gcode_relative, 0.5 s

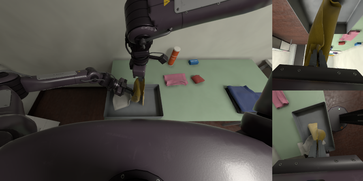R 395 -24 467, -1 -6 -100, -98 17 0, 4. L 404 22 284, -13 -81 -57, 99 -17 0, 5. Base. Head 0 62. Camera 121 2 851, 47 0 -88, 0 -100 0

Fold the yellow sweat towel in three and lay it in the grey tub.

T1 G91 G1 X0.0 Y0.0 Z0.0 A0.0 B0.0 C0.0 S6.1
T2 G91 G1 X0.0 Y0.0 Z0.0 A0.0 B0.0 C0.0 S0.0
